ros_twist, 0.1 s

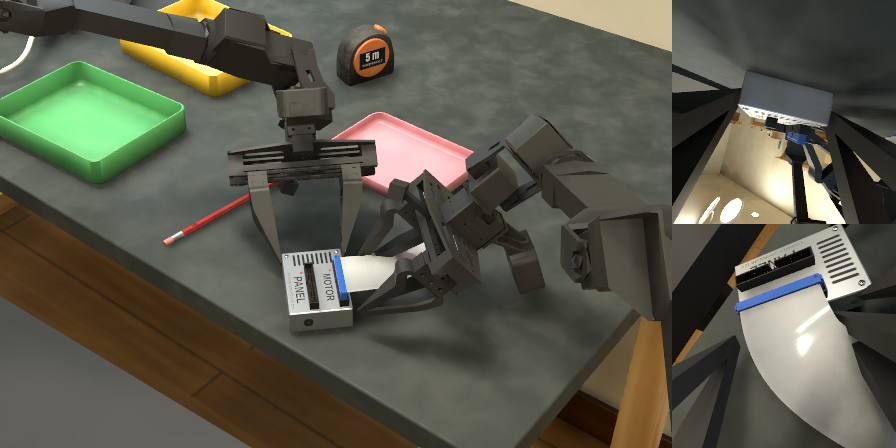R 367 -21 27, -52 52 -67, 75 66 -8, 66. L 379 57 27, -59 -56 -58, 69 -73 0, 59. Camera -224 -427 662, 63 47 -62, 59 -81 -1

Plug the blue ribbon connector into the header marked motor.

right_twist: {linear: {x: -0.007, y: 0.005, z: 0.082}, angular: {x: -0.40, y: -0.39, z: 0.01}}
right_gripper: {position: 0.066}
left_twist: {linear: {x: 0.000, y: 0.000, z: 0.000}, angular: {x: 0.00, y: 0.00, z: 0.00}}
left_gripper: {position: 0.049}
